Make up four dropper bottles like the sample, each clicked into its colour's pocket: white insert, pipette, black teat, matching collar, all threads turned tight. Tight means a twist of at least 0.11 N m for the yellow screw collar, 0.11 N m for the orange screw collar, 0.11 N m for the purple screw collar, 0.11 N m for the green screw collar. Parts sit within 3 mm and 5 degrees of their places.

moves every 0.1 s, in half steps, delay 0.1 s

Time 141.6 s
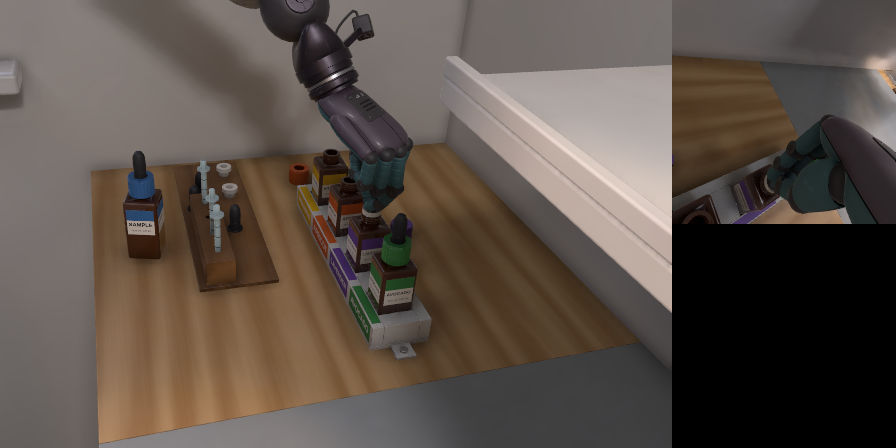C533 R517607427501600501582499443000t515543623i523549625m505549625r490541562l479539556e416512448

R496498497l500500498e493504505
R496478497e489492502
R496462497t502509496i499497498m500497498r500500499
R498454498t501499499i500505500m501505500r500500502l500500502
R498464498t500488501i501513501m501515501r500500504l500500503
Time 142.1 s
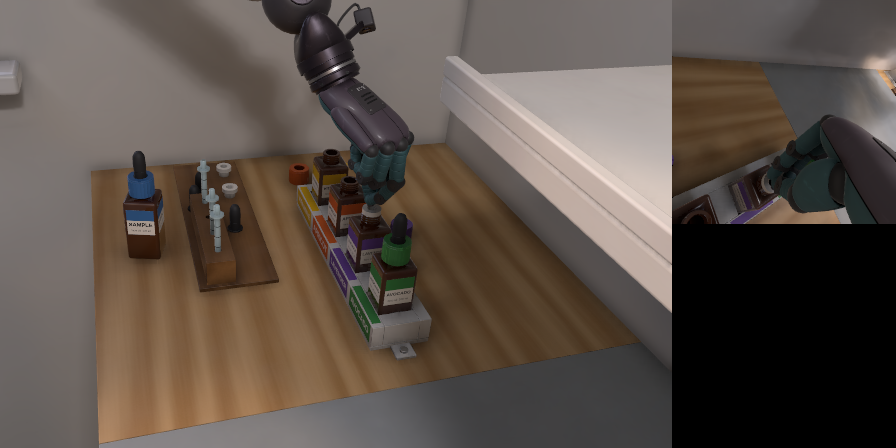C533 R517604427500600500582500442000t515543623i524550625m506549625r490540559l479539553e415511448

R498480498t500483501i501516500m500515500l500499503
Ri500513500m500513501l500500502
Rr500500502l500500502
Rr500500502
Rm500501500r500500502l501500502
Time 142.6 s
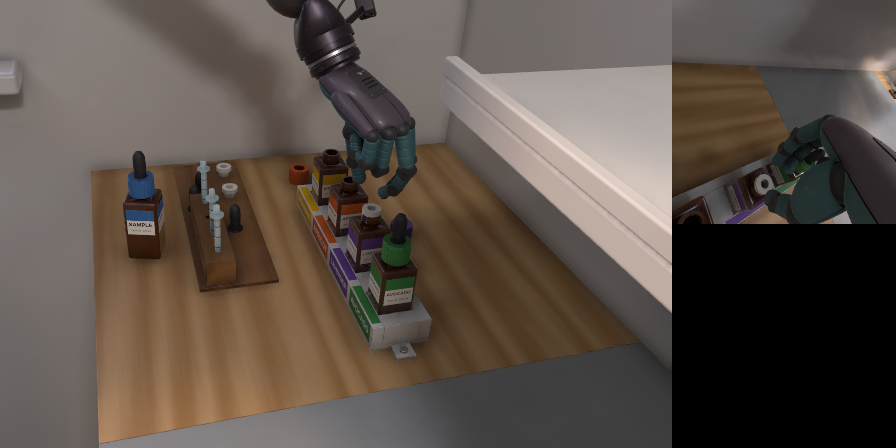C533 R517600427500600500582500442025t515526624i524567625m506567625r490540564l478539558e414509447

Rr500500502
hold
R494498501500498500500l500500501
R483496507500494500500
R461490518500486500500
R432484532500478500500
R406478544500470500500
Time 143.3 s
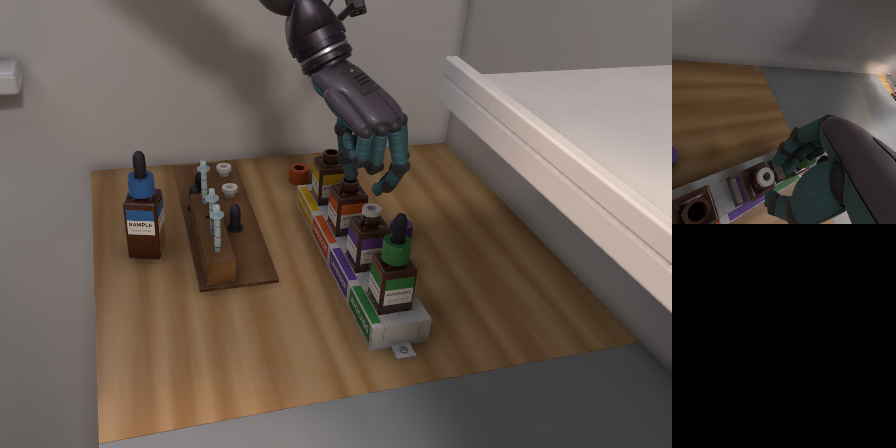C533 R514600428500600500584500446026t515526624i524567625m506567625r490540566l479539560e412507447

R386476553500462500500
R375474559500458500500
R371474561500456500500
R369474562500456502500
R369474560500456502500
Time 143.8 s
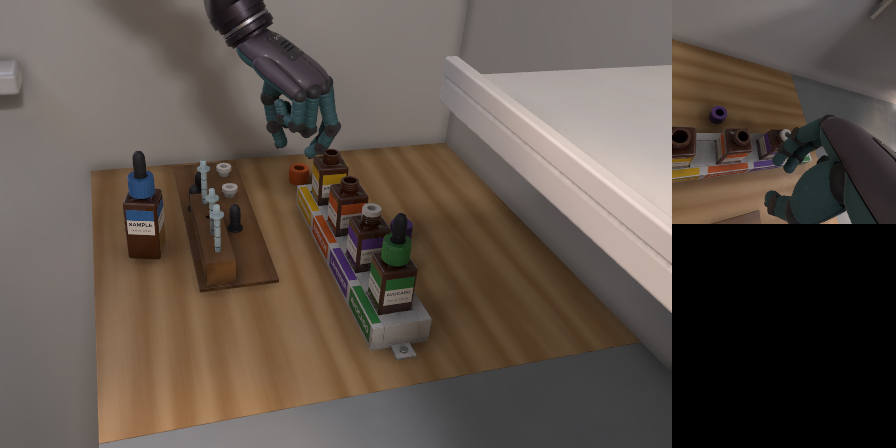C533 R491595440501600500595499470026t515526624i524567625m506567625r490540566l479539560e394494445

R371484561500456502500
R373504559500458500500
R389536551500464500500
R415568537500472500500
R448580522500482502500
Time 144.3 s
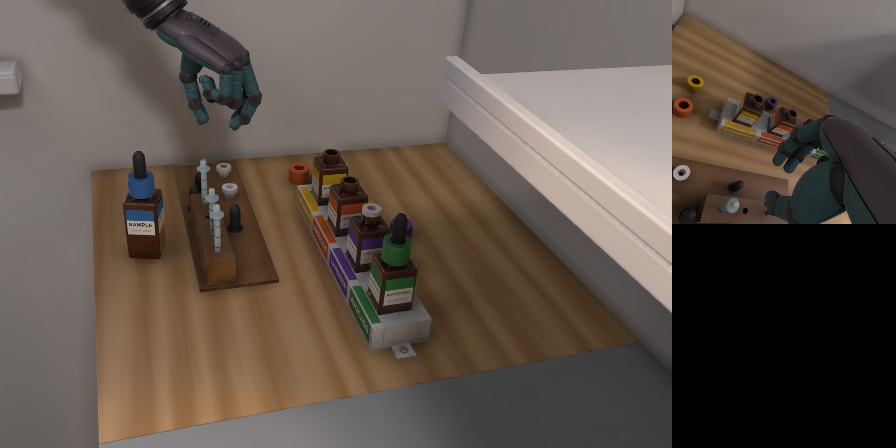C533 R466595452501600500600499498026t515526624i524567625m506567625r490540566l479539560e375484438

R474574510
R489550502
hold
hold
R501502496
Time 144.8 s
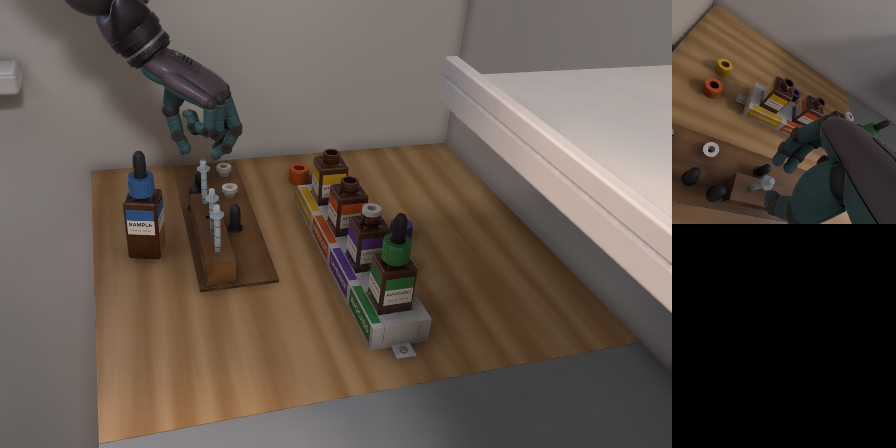C533 R462607455500600499600500504026t515526624i524567625m506567625r490540566l479539560e377489443

hold
hold
R501506496
R501512496
R503524496502500498500
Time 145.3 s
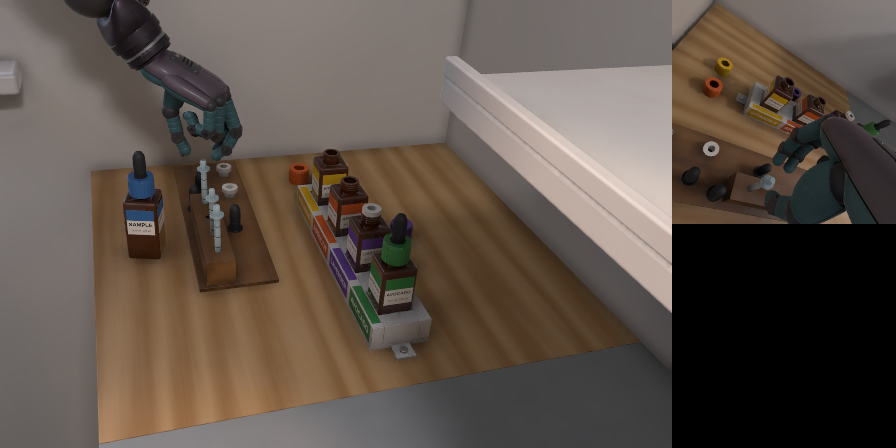C533 R462608455500600499600500504026t515526624i524567625m506567625r490540566l479539560e377489443

R503532496t500505500i500496500m500495500
R502532498
R500528498i500495500m500495500
Rt500504500i500495500m500495500
Rt500503500i500495500m500495500
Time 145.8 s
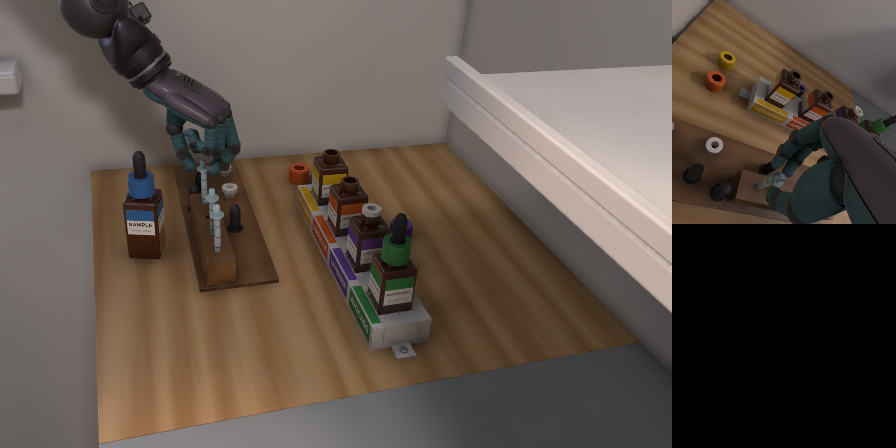C533 R462613455500600500600500504017t515530624i524562625m506562625r490540566l479539560e380492446

Rt500504500i500495500m500495500
Rt500502500i500495500m500494500
Ri500499499m500499499
Rt500506498i499499499m500499498r500500498l500501498
Rr500500497
